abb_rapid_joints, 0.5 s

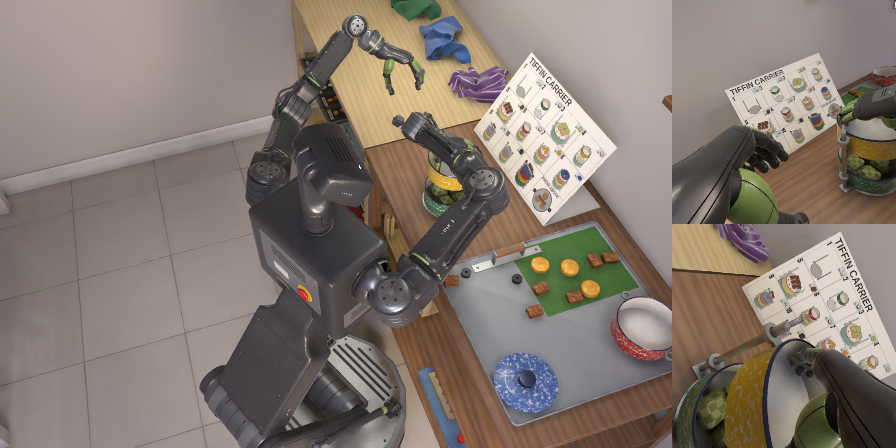R joints 106 -1 -104 81 68 -89 81, 531 40 965, 0 -28 -96, 100 -6 1, 96, tips 12 -11 121, 21 117 118, 4 111 120, -12 116 116, -27 113 96. L joints 75 41 -33 58 97 -90 -19, 587 279 1069, -14 -44 -89, -77 62 -18, 60, tips 15 -9 125, 21 -85 125, 4 -84 125, -12 -85 122, -27 -87 109. Torso joints 368. Base. Camera -470 -662 2286, 38 47 -80, 74 -67 -4
T_ROB_R: MoveAbsJ [105.9,-1.0,-104.3,81.1,68.4,-88.9,80.8], vmax, fine, tool0;
T_ROB_R: g_MoveTo 96.0;
T_ROB_R: Set_thumb [12.4,-10.6,121.3];
T_ROB_R: Set_index [20.6,116.6,117.7];
T_ROB_R: Set_middle [4.1,111.2,120.3];
T_ROB_R: Set_ring [-11.8,115.7,116.0];
T_ROB_R: Set_little [-26.9,113.1,95.8];
T_ROB_L: MoveAbsJ [75.4,41.3,-33.2,58.1,97.0,-90.2,-19.1], vmax, fine, tool0;
T_ROB_L: g_MoveTo 60.3;
T_ROB_L: Set_thumb [15.1,-9.3,124.5];
T_ROB_L: Set_index [20.9,-84.8,125.4];
T_ROB_L: Set_middle [4.1,-84.4,125.4];
T_ROB_L: Set_ring [-12.4,-85.1,121.6];
T_ROB_L: Set_little [-27.2,-86.6,109.4];
Set_torso [368.2];
Set_base [0.0,0.0,0.0];

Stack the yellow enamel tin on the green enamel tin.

T_ROB_R: MoveAbsJ [98.9,-1.0,-106.3,82.1,61.5,-87.0,84.4], vmax, fine, tool0;
T_ROB_R: Set_thumb [15.0,-23.0,116.5];
T_ROB_R: Set_index [20.7,116.1,118.0];
T_ROB_R: Set_middle [4.2,117.3,118.4];
T_ROB_R: Set_ring [-13.0,119.3,114.0];
T_ROB_R: Set_little [-27.9,116.1,93.1];
T_ROB_L: MoveAbsJ [75.3,41.4,-33.2,58.2,97.0,-90.2,-19.1], vmax, fine, tool0;
T_ROB_L: Set_thumb [14.8,-9.3,124.5];
T_ROB_L: Set_index [20.9,-85.2,125.1];
T_ROB_L: Set_middle [4.1,-84.6,125.3];
T_ROB_L: Set_ring [-12.5,-85.5,121.6];
T_ROB_L: Set_little [-27.2,-86.4,109.5];
Set_base [0.0,-0.2,0.0];
